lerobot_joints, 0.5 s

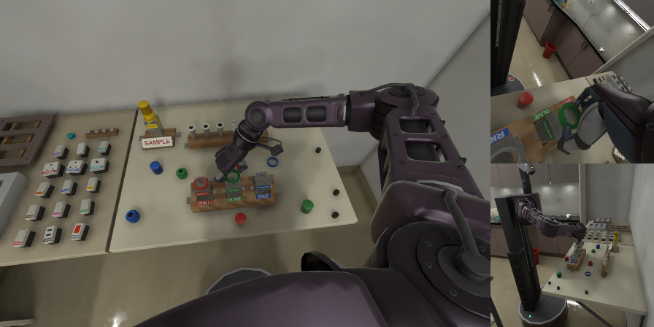R joints 72 47 -96 103 107 -52 -62, 404 -81 135, 0 0 -100, -26 97 0, 24, tips 14 14 90, 14 64 91, 5 38 54, -8 36 48, -19 35 44. Torso joints 773. Base. Head -19 58. Camera 117 -24 660, 51 -17 -84, -32 -95 0
{"j1.pos": 72.2, "j2.pos": 47.4, "j3.pos": -96.0, "j4.pos": 103.5, "j5.pos": 106.6, "j6.pos": -51.9, "j7.pos": -61.6, "grip.pos": 30, "thumb_x.pos": 14.0, "thumb_y.pos": 14.4, "thumb_z.pos": 90.4, "index_x.pos": 13.8, "index_y.pos": 64.1, "index_z.pos": 91.5, "middle_x.pos": 5.2, "middle_y.pos": 37.8, "middle_z.pos": 53.7, "ring_x.pos": -8.2, "ring_y.pos": 35.7, "ring_z.pos": 48.1, "little_x.pos": -18.6, "little_y.pos": 34.8, "little_z.pos": 43.6, "t1.pos": 772.9, "forward.pos": 0.0, "left.pos": 0.0, "turn_left.pos": 0.0, "pan.pos": -18.6, "tilt.pos": 57.5}

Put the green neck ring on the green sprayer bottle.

{"j1.pos": 71.8, "j2.pos": 46.9, "j3.pos": -95.9, "j4.pos": 102.5, "j5.pos": 106.7, "j6.pos": -51.9, "j7.pos": -62.1, "grip.pos": 11, "thumb_x.pos": 13.0, "thumb_y.pos": 17.4, "thumb_z.pos": 90.4, "index_x.pos": 14.5, "index_y.pos": 59.1, "index_z.pos": 90.1, "middle_x.pos": 5.2, "middle_y.pos": 36.8, "middle_z.pos": 54.6, "ring_x.pos": -8.3, "ring_y.pos": 35.8, "ring_z.pos": 48.2, "little_x.pos": -18.1, "little_y.pos": 34.5, "little_z.pos": 43.3, "t1.pos": 772.9, "forward.pos": 0.0, "left.pos": 0.0, "turn_left.pos": 0.0, "pan.pos": -18.5, "tilt.pos": 57.6}
